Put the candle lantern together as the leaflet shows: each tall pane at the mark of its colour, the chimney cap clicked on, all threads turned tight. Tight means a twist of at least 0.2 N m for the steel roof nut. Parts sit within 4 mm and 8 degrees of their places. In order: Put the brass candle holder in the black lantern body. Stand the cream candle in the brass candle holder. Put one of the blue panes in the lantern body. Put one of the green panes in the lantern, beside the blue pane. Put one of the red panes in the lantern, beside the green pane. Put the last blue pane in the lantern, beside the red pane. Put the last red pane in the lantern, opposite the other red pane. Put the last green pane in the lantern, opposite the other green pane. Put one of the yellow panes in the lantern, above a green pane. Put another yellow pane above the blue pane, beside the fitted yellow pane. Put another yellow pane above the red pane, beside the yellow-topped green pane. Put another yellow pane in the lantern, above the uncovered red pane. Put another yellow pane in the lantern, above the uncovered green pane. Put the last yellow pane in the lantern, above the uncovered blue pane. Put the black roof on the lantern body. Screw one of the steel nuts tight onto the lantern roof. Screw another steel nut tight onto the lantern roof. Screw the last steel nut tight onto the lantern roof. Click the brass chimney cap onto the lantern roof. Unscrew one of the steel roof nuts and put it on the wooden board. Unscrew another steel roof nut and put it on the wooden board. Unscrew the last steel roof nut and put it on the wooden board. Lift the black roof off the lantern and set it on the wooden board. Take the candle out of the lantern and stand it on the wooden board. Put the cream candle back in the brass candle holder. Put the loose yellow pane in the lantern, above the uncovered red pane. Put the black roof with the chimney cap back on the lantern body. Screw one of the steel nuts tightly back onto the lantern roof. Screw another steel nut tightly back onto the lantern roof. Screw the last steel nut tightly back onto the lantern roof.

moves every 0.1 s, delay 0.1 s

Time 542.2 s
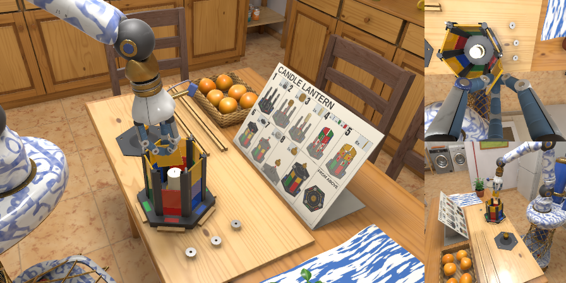C538 R477628407517598500495501400000t500490646i505503646m495504645e392536414

R500503500500502499500
R499505500500502499500
R499505500
R500505500500501500500
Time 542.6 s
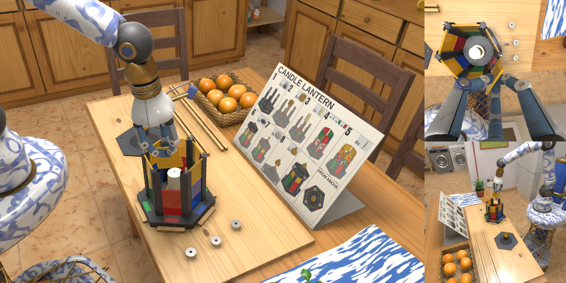C538 R477629407518598500493501400000t500490646i505503646m495504645e392536414

R500506500
R499505500
R498505500
R498505500
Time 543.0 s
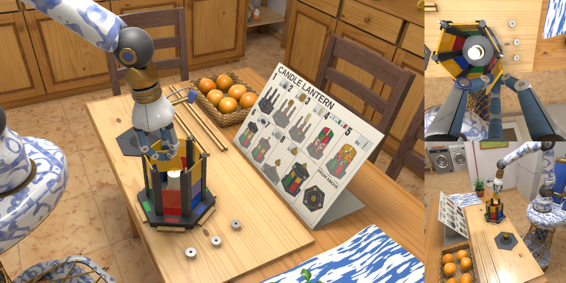C538 R477632407518598499492501400000t500490646i505503646m495504645e393536414

R499504500
R500504500
R500505500
hold
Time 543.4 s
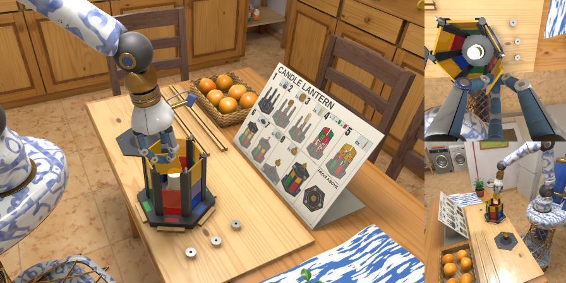C538 R476634407518598499492501400000t500490646i505503646m495504645e393536414

hold
hold
R503502500500500505500
R506505500501500510500
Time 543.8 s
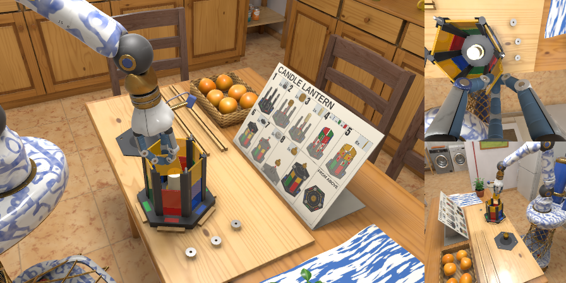C538 R476635407517598499492501400000t500490646i505503646m496504645e393536414

R507509500501500511500e528509496
R505512499500500510500
R503517499500500506500
R501522501t500521487i475485479m525485479
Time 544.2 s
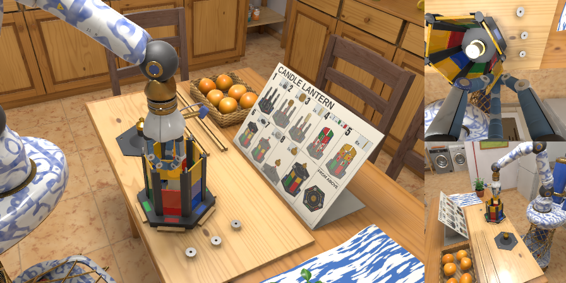C538 R479639407502600500492500400000t500490646i505503646m495504645e405540414

R499520500t500507496i491494494m509494494
R500514500t500499500i501500500m499500500
R500507500t500499500i501501500m499501500
Rt500499500i501501500m499501500
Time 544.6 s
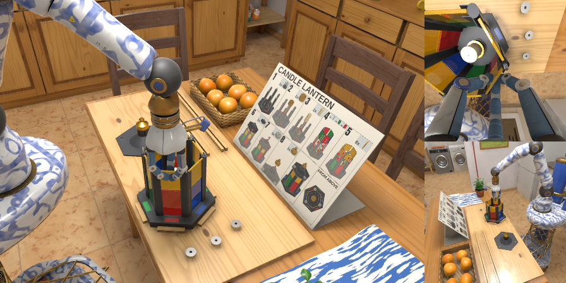C538 R479647407501600500492500400003t500488646i507504646m494505646e410542414

R499500500t500499499i501501499m499501499
R500500500t500495500i505503500m494503500
Rt500494500i506503500m493503500
hold
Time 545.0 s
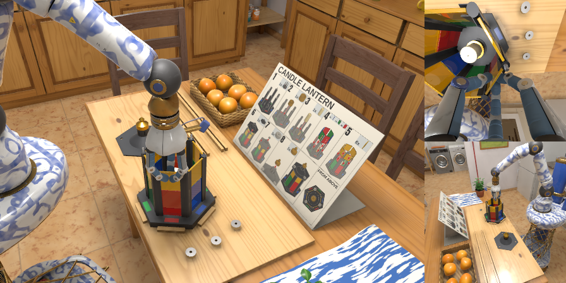C538 R479647407501600500492500400010t500484646i510506646m491507645e410542414

Rt500499500i504502500m496501501
Rt500502500i502501500
hold
R500499500
R500493500
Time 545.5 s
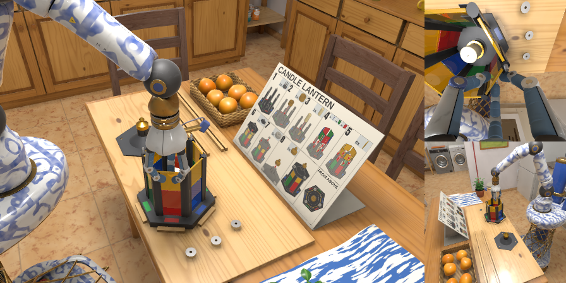C538 R479647407501600500492500400018t500483646i514509646m486508646e410542414

R500486500t500497500i503501500m497502500
R500475501t500491500i508504500m492505500
R499465505t500486500i512507500m487507500
R494467518500497500500t500484500i514508500m485508500
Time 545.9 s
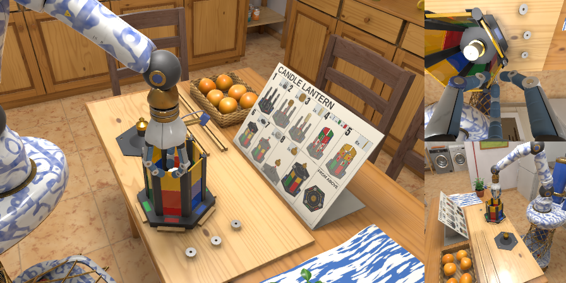C538 R479641407502600500492500400023t500480646i517510646m483510646e407540414

R490475533500492500500m489506500
R486489542500486501500
R484500546500481501500
R484505548500477500500
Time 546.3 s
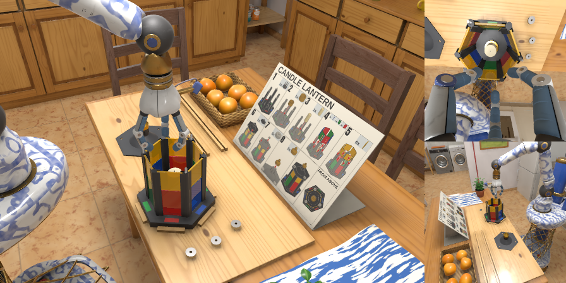C538 R474630420502600500504500400054t500465646i530517646m470517646e398537417

R484505549501475500500
R484505548501474501500
R484507547500474501500
R484510547500474501500
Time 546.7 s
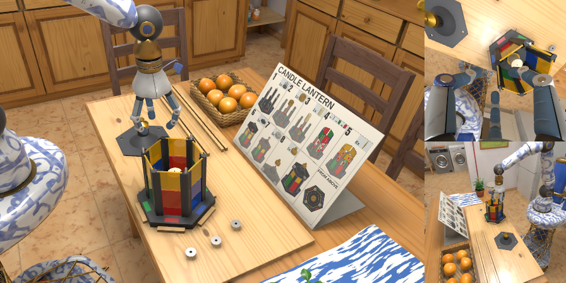C538 R466633441502600500541499409056t500464646i531518646m469518646e395537420

R484514546501474501500
R485519544501474500500
R485523543501474500500
R485524543501474501500
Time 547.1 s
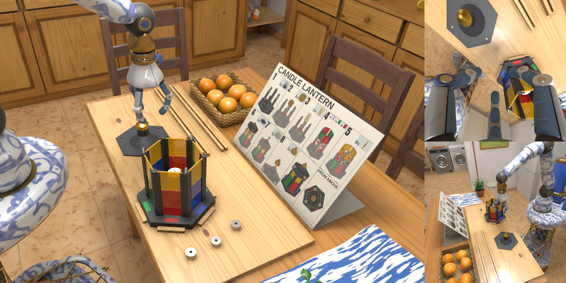C538 R459639461501600500573499432056t500464646i531518646m469518646e397538425

R486524542501475501500
R486525541501476500500e520511516
R486527539501479500500e521513517
R489529532501485500500
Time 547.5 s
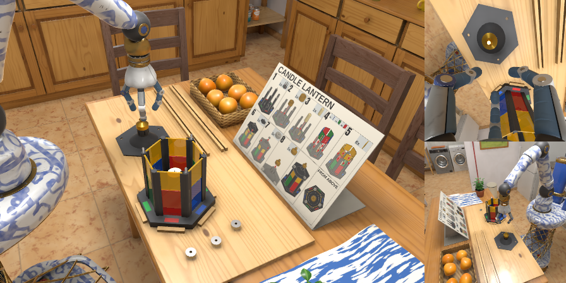C538 R452650480500600499594500465056t500464646i531518646m469518646e405542432

R492529525501490500500
R495524514501495500500
R498516505
R500508500
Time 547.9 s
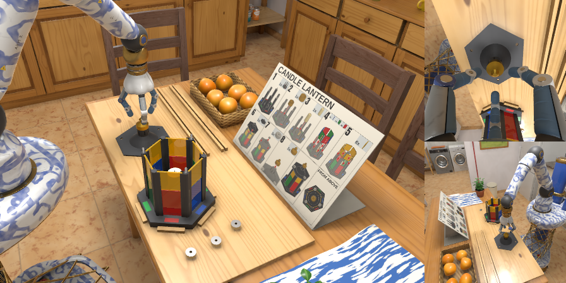C538 R448662491500600500598500481056t500464646i531518646m469518646e413548440

hold
hold
hold
hold
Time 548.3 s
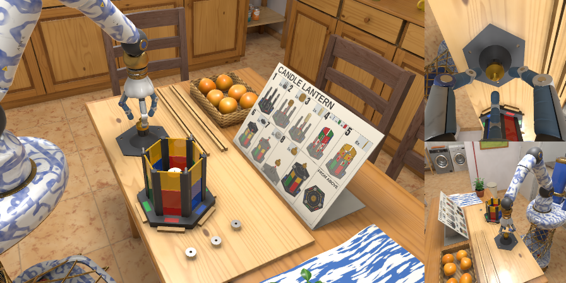C538 R448664491500600500598500481056t500464646i531518646m469518646e413548441

R499504502
R499510503t500502500i498499500m502499500
R499518502t500508500i493496500m507496500
R499523500t500512500i490494500m510494500
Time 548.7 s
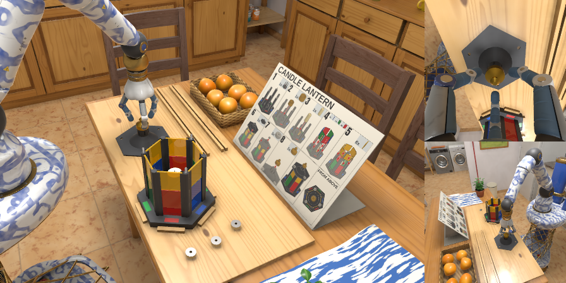C538 R448668492500600500598500481054t500465646i530517646m469517646e414549442

R500520500t500511500i490494500m510494500
R500513500t500504499i495497499m505497499
R500506500t500511495i485491493m515492493
Rt500518491i478487487m523487487
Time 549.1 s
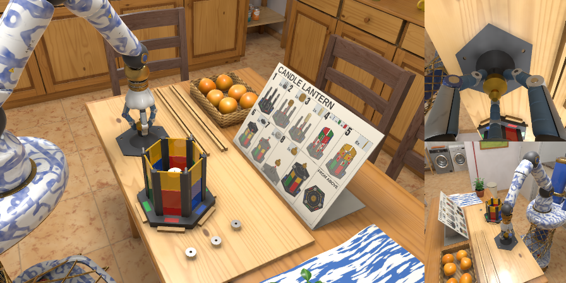C538 R448675492500600500598500481035t500475646i522512646m478513647e418553446

R500501500t500518492i478487487m523487487
Rt500519491i477487486m524486486
Ri476487486
Rt500521490i474486485m526485484
Ri474485484
Rm527484483
R500499499t500522489i473484483m528484482
R500493499t500523488i472484482m529483481
R501485499i471484481
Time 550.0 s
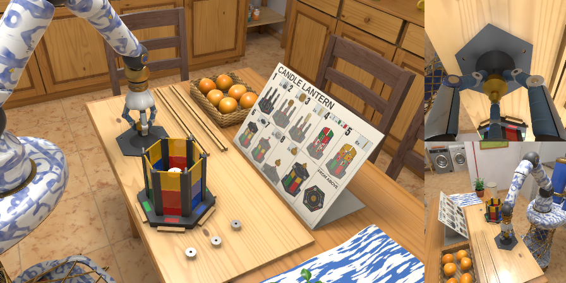C538 R447675492500600500598500481031t500476645i520511645m479512645e418553446

R502473497t500526486i469482478m532481477
R504462493
R507455486m532481478
R510454480
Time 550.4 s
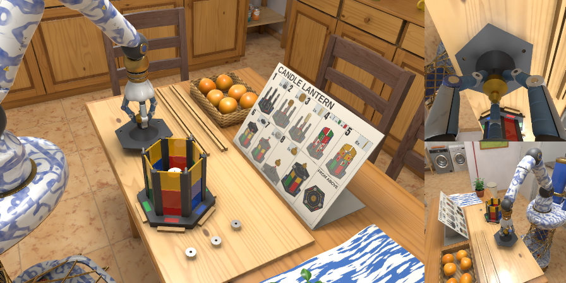C538 R448665491500600501598500481031t500477645i520511645m479512645e413548441

R512455476
R513456473499499500500
R513456472
R513457472
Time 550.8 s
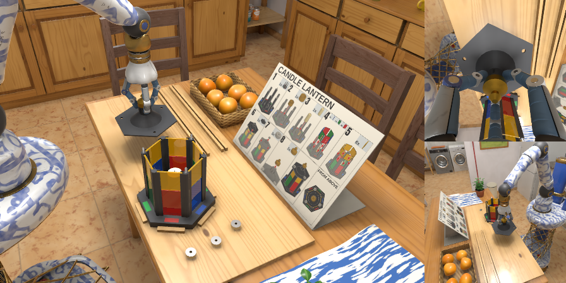C538 R453645480500600500598500482031t500477645i520511645m479512645e404541431

R515460470
R517465466
R519475460
R520484456
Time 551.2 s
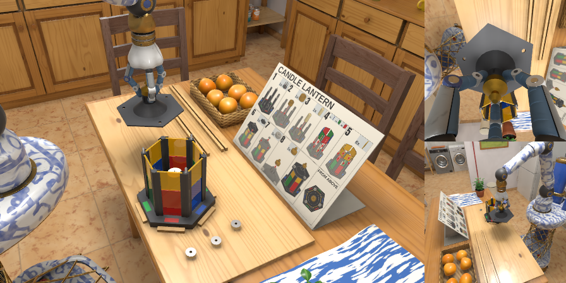C538 R460628467500600500598500482031t500477645i520511645m479512645e397537424

R522491453
R522495452
R521497452
R521498453
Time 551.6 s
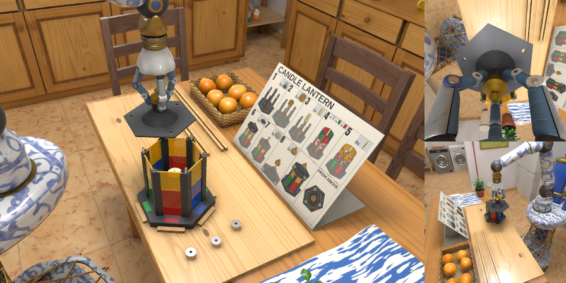C538 R470623447500600500598500482031t500477645i520511645m479512645e397537420

R519499457i468483479m531480478e511503488
R516502463
R511506475
R506508487
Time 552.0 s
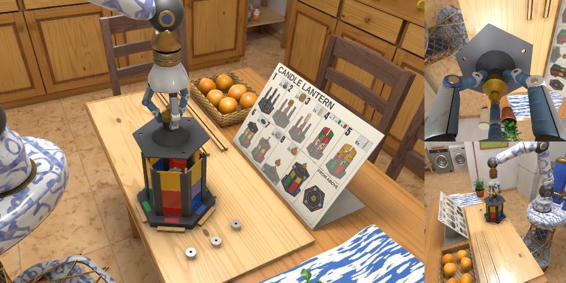C538 R478624428500600500598500482031t500477645i520511645m479512645e402539415

R502504495
R500500499500500499500
hold
hold
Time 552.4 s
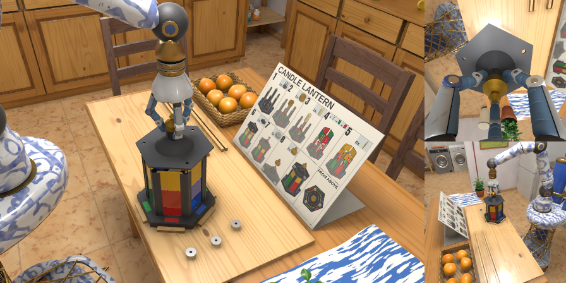C538 R480626425500600500598500482031t500477645i520511645m479511645e404539415

hold
R500500500
R499502500499500501500
R498503500
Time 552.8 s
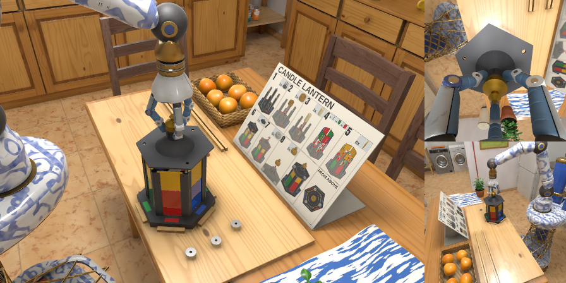C538 R480627425501600500598499482031t500477645i520511645m479511645e404539415

R498504500
R499504500
R500504500
R500504501
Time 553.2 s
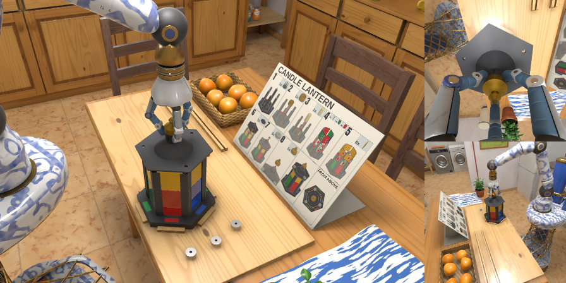C538 R480629425500600499598500482031t500477645i520511645m479511645e404539415

R500504501
R500504500
R499505500
R499504500
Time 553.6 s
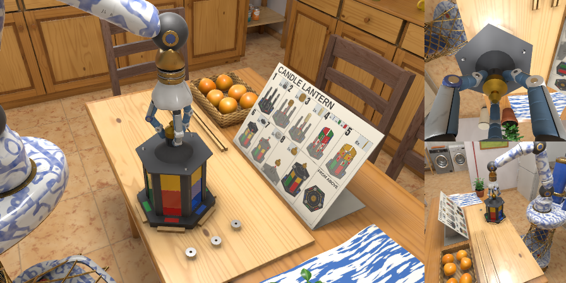C538 R480632425500600499598500482031t500477645i520511645m479511645e405540415

R500504500
R500504500
R500498500
hold
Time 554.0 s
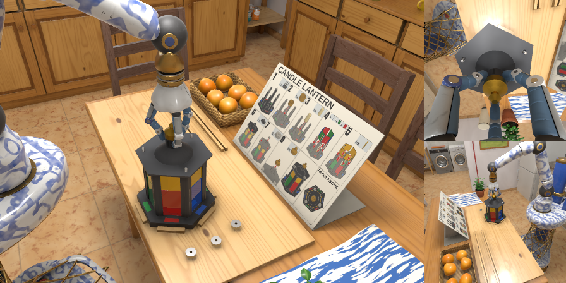C538 R480633425500600499598500482031t500477645i520511645m479512645e406540415

R500499500
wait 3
R500500500t500518492i477487487m524485486
Rt500505498i493496497m507495497
Rt500499500i501500500m499500500
Rt500499500i501501500m499501500
R500500500t500499500i501501500m499501500
Rt500498500i501501500m499501500
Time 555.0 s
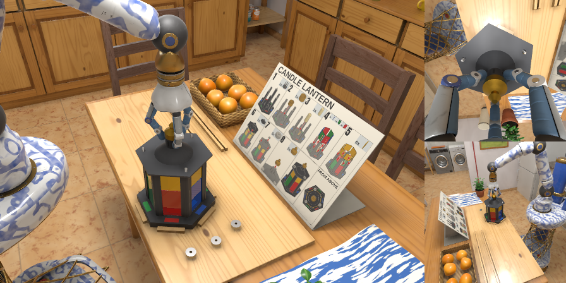C538 R480632425500600499598500482036t500474645i522513646m476513646e405540415

Rt500494500i506503500m495503500
Rt500492500i507504500m494504500
Rt500494501i506503501
Ri503502501
Rm499501501
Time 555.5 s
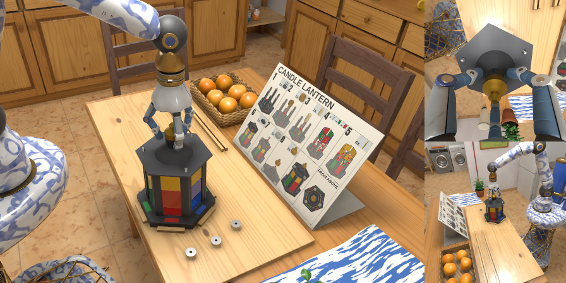C538 R480633425500600499598500482050t500467646i528516646m471516646e406540415

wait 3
R500498500
R500493500
R501485500
R501473500
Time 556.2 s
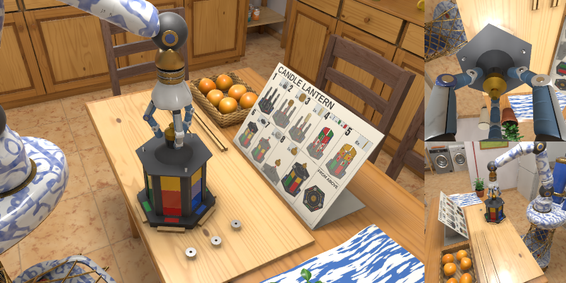C538 R480630425500600499598500482052t500466646i529517647m470517647e405540415

R501465497500499500500t500503500i497498500m504498500
R504464485500496501500t500505500i496498500m505497500
R508470473500492501500i496498500m505497500
R511489463500486500500t500503499i495497498m505497498
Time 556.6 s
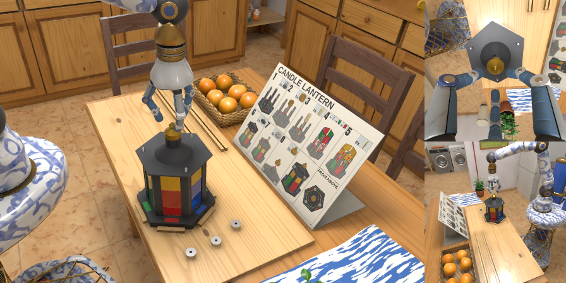C538 R481616421500600499599500487045t500470646i526515647m474515647e402539414

R511508458500479500500t500511496i485491494m515491494
R511520459500475500500t500503499i496498499m505497498
R510525463500474500500t500507498i492495497m509495497
R508528467500474500500t500495502i507504503m492505503
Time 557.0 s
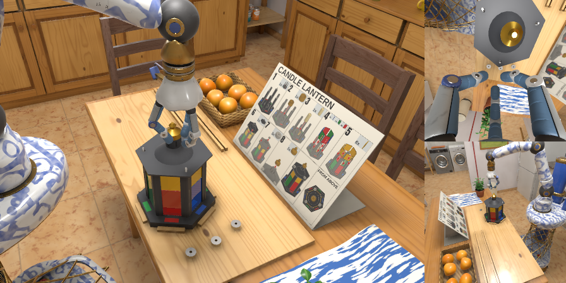C538 R486620403500600500598500519026t500477644i517510644m483510644e407541410

R508531469500474500500i507504503
R507533471500474500500t500495502
R507534473500473499500
R506536477500473499500
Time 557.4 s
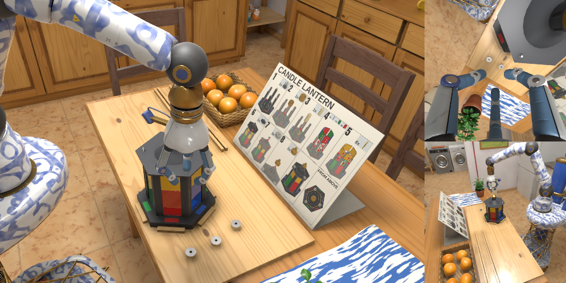C538 R490634390499600500583501556039t500473646i524514646m476514646e414545403

R504538481500474499500
R503541488500474499500e513513482
R501544494500474499500
R500547497500477499500
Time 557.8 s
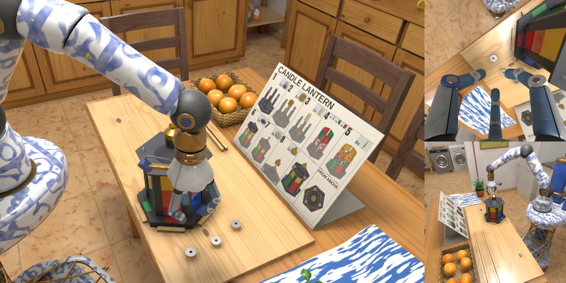C538 R492652382500600500553500585040t500472646i524514647m476514646e421551395

R500548499500481499500
R499544500500488500500
R499538501500495500500
R499528501
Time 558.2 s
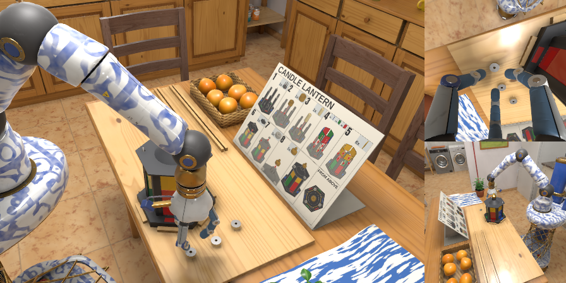C538 R493672382499600500531500595040t500472646i524514647m476514646e429559390

R499517501
R500508500499500499500
hold
hold
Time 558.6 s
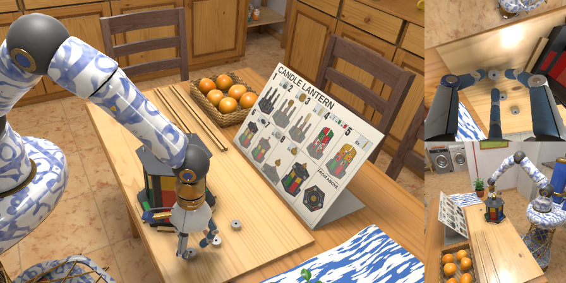C538 R493679382500600500531500595040t500472646i524514647m476514646e432563389

hold
hold
R500505499t500503500i497498500m502499500
R500511498t500508500i492495500m507496500
R500513499t500502500i496498499m503498500
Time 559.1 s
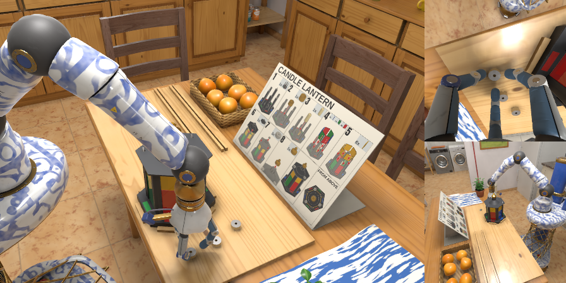C538 R493680381500600500531500595038t500474646i523513647m476514646e432563389

R499512500t500511496i485491493m515491494
R499507499t500503500i497498500m502499500
R500502499i498499501m502499501
R500500500t500505498i493496497m507496497
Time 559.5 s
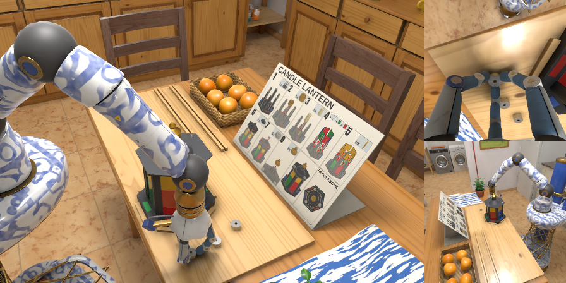C538 R493684381500600500531500595023t500480646i516509645m483510645e434566388

Rt500516491i478488485m522487486
Rt500518490i476486483m524486484
Rt500515492i478488486m521489487
Rt500516492i478487485m522489486
Rt500516491m522490486
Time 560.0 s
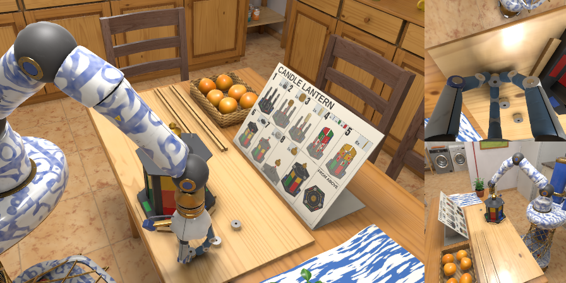C538 R493684381500600500531500595019t500482645i515508645m484507645e434566388

R500498500
R500493500
R500485500m523491486
R501473500
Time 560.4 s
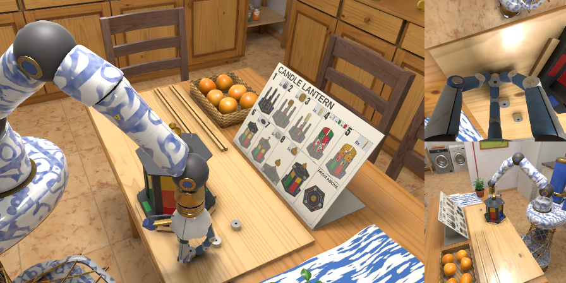C538 R493683381500600500531500595019t500482644i515509645m485508644e434565388

R501462500500498500500
R501454500500490500500t500517491i475485482m524489485
R500452501501482500500t500519489i472484479m527488482
R500455502501477501500t500522487i470482476m529486479
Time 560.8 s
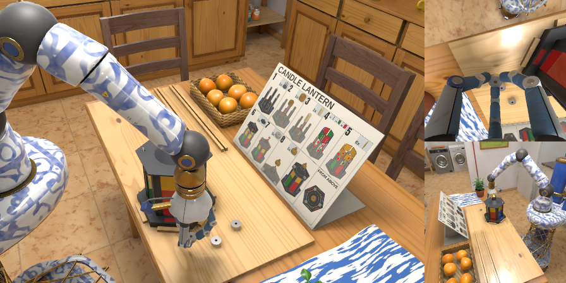C538 R493668381501600499525501597019t500483644i515508645m485508644e427558390

R500459504500474501500i470482475m530486479
R500461507500473500500
R499462510500473500500i469482475
R498464516500472500500
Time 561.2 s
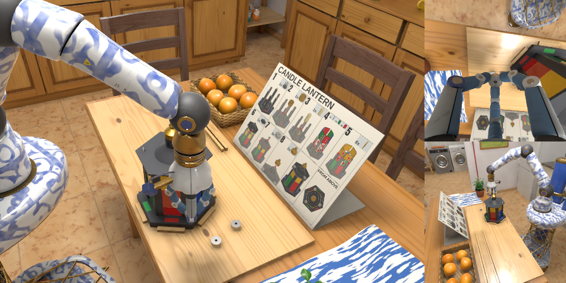C538 R492649383501600499487501599018t500483644i515508644m485508644e419551391

R498467521501472500500
R497470525501473500500
R496473528500473501500
R495476532500473501500m529487480
